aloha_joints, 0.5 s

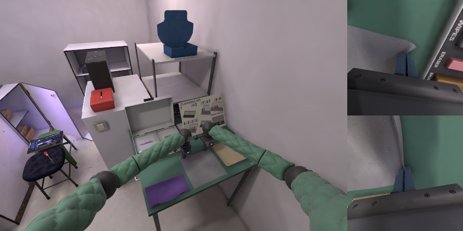R joints 35 42 -49 84 53 -86 107, 778 -372 13, -3 0 -100, 98 21 -3, 2. L joints 46 2 -70 71 45 -89 -17, 739 -197 13, -3 -1 -100, 98 21 -3, 2. Torso joints 931. Base. Head -10 37. Camera 151 -20 854, 78 -14 -61, -17 -98 0
[0.810, 0.043, -1.226, 1.235, 0.790, -1.552, -0.295, 0.02, 0.609, 0.737, -0.852, 1.473, 0.931, -1.496, 1.870, 0.02, 0.931, 0.000, 0.000, 0.000, -0.174, 0.645]

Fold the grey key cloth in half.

[0.806, 0.044, -1.228, 1.238, 0.790, -1.554, -0.292, 0.01, 0.603, 0.741, -0.852, 1.476, 0.933, -1.496, 1.872, 0.01, 0.931, 0.000, 0.000, 0.000, -0.174, 0.645]
